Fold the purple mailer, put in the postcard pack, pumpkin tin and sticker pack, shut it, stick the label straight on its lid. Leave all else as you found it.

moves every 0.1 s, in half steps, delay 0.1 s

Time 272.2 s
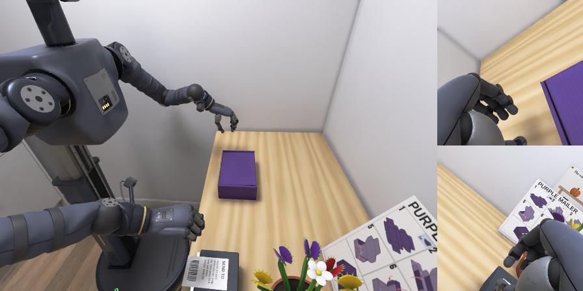C535 R478625329540591513590458510010t515528623i516561624m506544574r490540565l479539559e393548270 L505625456514599501401514495030t515475624i521431626m504430625r488430621l473428609e425606514

R474502481499500487500t500501500i500501500
R474500481499500487500t499496502i499507502
R474500481499502487500
R475502483499502487500t500498501
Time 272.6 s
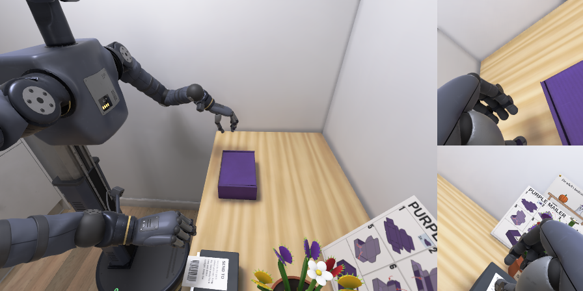C535 R473625325549587512586450510012t515527624i516565625m506544574r490540566l479539560e390544270 L505625456514599501401514495030t515475624i521431626m504430625r488430621l473428609e425606514

R474502481499500487500
R474502481499500487500
R474502481500500489500
R474502481500500489500
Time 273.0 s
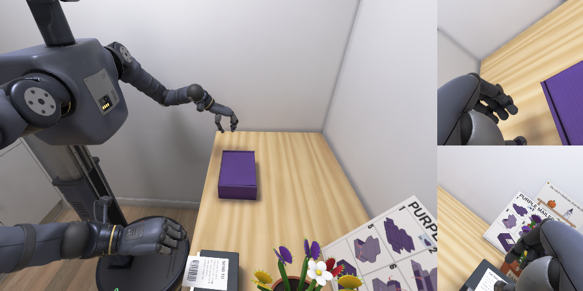C535 R468625321556582512581442510014t515526625i515567626m506544574r490540566l479539560e389541270 L505625456514599501401514495030t515475624i521431626m504430625r488430621l473428609e425606514

R474502481499500487500
R475502483499502487500
R475500483499502487500
R474502481500500489500
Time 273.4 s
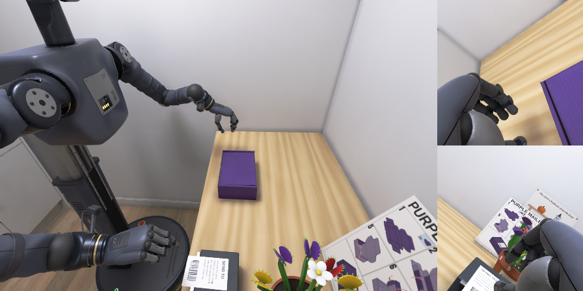C535 R463625317564576511576436510014t515526625i515567626m506544574r490540566l479539560e389540270 L505625456514599501401514495030t515475624i521431626m504430625r488430621l473428609e425606514

R474502481500500489500
R477502482500500489500
R484502489499500492500
hold
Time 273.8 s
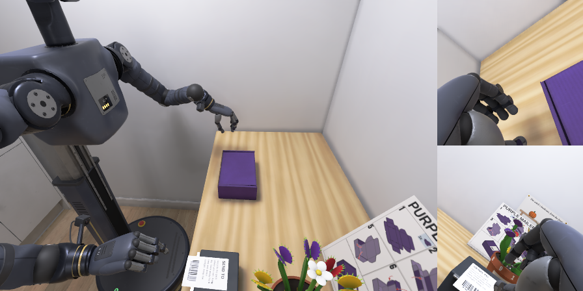C535 R458625313569571510570430510014t515526625i515567626m506544574r490540566l479539560e388540270 L505625456514599501401514495030t515475624i521431626m504430625r488430621l473428609e425606514

R500500500
hold
R502504499501500497500
R504526498503502488500
R505552498505502476500t500501500
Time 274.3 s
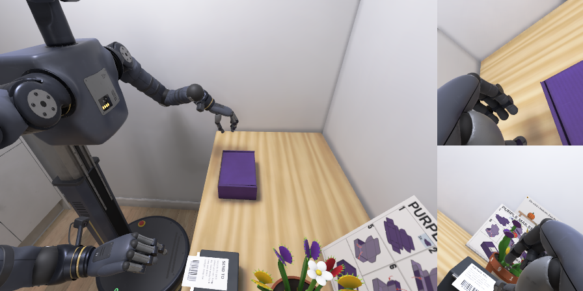C535 R458625313571570510569429510014t515526625i515567626m506544574r490540566l479539560e389541270 L505625456514599501401514495030t515475624i521431626m504430625r488430621l473428609e425606514

R506566499504500470500
R508568499503500468500i500499500
R511564500503500468500
R514560502504500470500t500501500
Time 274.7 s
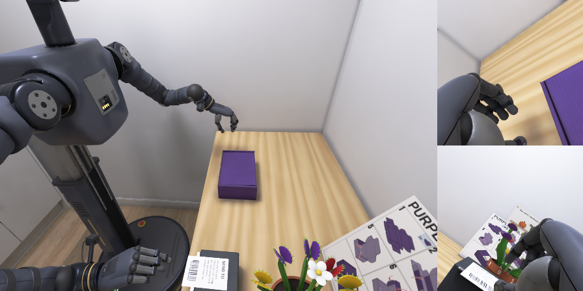C535 R459637313583554512554416508013t515527625i515567626m506544574r490540566l479539560e392562272 L505625456514599501401514495030t515475624i521431626m504430625r488430621l473428609e425606514

R524548505504502474500e524588533
R533536505504502479500t500502499i500498499
R537520503501500488500t500506499i500494499m500500499r500500499l500500499
R532508503500500496500t500503500i500497500m499500500r499500500l501500500
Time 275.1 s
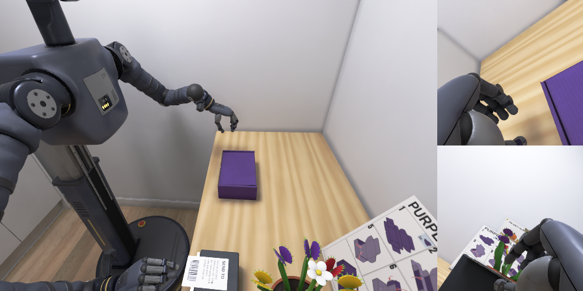C535 R465647313592536513536407505011t515528625i516565625m506544574r490540566l479539560e397581278 L505624456514599501401514495030t515475624i521431626m504430625r488430621l473428609e425605514

R530500504t500503500i500498500r500500499
R528498505t499500500m500500501r500500501
hold
R504500500 L500500500
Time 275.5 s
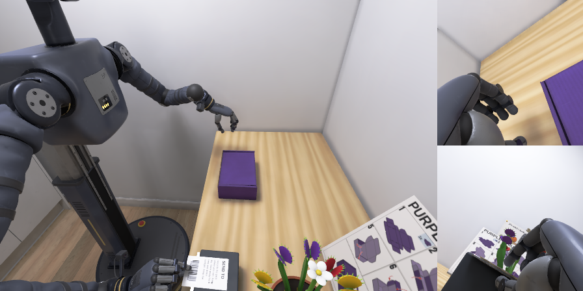C535 R471648314593534513534406505006t515532624i516562625m506544574r490540566l479539559e399584280 L505625456514599501401514495030t515475624i521431626m504430625r488430621l473428609e425605514

R500500500t500499500
Rt500504500i500497500
hold
Rt500504500i500496500
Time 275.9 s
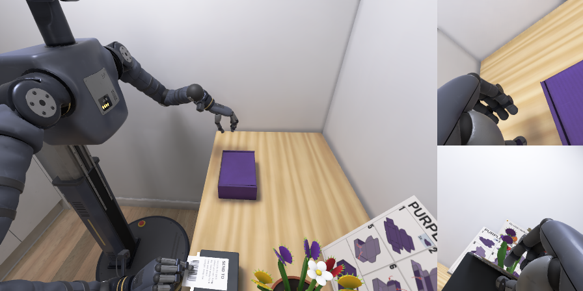C535 R472648314593534513534406505004t515533624i516560625m506544575r490540566l479539560e399584280 L505625456514599501401514495030t515475624i521431626m504430625r488430621l473428609e425605514

Rt500504500i500496500
Rt500504500i500496500
Rt500504500i500496500
Rt500504500i500496500
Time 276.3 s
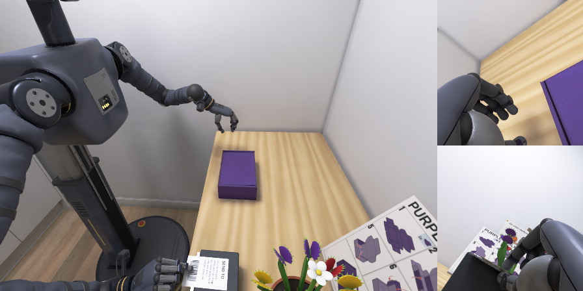C535 R472648314593534513534406505000t515538624i516556625m506544575r490540566l479539560e399584280 L505625456514599501401514495030t515475624i521431626m504430625r488430621l473428609e425605514

Rt500504500i501496500
Rt500501499i500498499
Rt501505498i501494498m500500498r500500498l500500499
Rt501506497i501493497m500500497r500500497l500500497
Rm500500497r500500497
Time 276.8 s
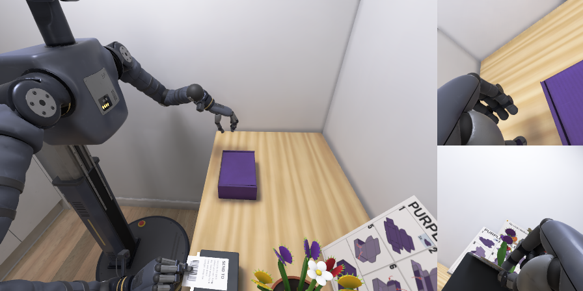C535 R472648314593534513534406505000t515540624i516554625m506544574r490540566l479539559e399584280 L505625456514599501401514495030t515475624i521431626m504430625r488430621l473428609e425605514

Rm500500497r500500497l501500497
Rm500500497r500500497
Rm500500497r500500497l500500498
R500492500500500504500m500500497r500500497l500500498
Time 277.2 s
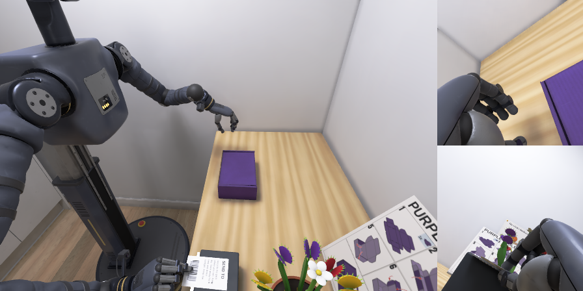C535 R472648314593534513534406505000t515540624i516553625m506544570r490540562l479539556e399584280 L505625456514599501401514495030t515475624i521431626m504430625r488430621l473428609e425605514

R500478500498500510500
R502464499498500514500m500500497r500501498l500501498
R503454501498500516500
R505448502498500516500
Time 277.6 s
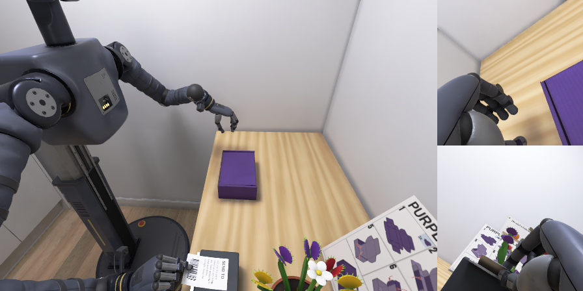C535 R473644314591540513539408505000t515541623i516553625m506544567r490540559l479539553e398578277 L505625456514599501401514495030t515475624i521431626m504430625r488430621l473428609e425605514

R508442503497500517500t500505499m500501499r499501499l500501499
R509436500498500516500
R509428500499498513500
R498424501499498512500
